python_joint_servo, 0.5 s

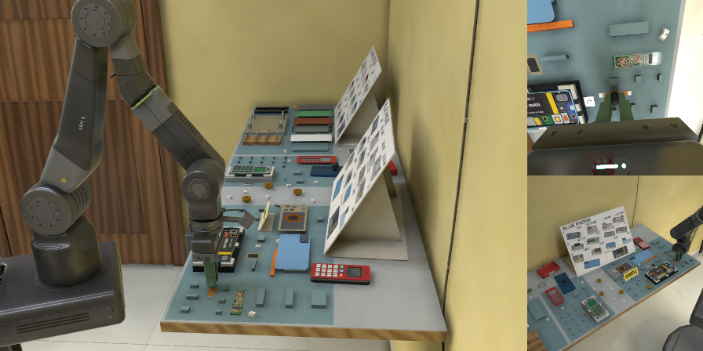R joints 22 30 112 -1 37 0, 363 -198 29, 0 -1 -100, -37 -93 1, 12. Torso joints 393. Base. Camera 223 -1244 712, 23 89 -39, 96 -26 -4
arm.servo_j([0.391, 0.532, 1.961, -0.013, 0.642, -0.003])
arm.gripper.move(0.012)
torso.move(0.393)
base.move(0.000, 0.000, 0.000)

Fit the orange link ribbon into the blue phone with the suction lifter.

arm.servo_j([0.393, 0.550, 1.965, -0.007, 0.619, -0.007])
arm.gripper.move(0.000)
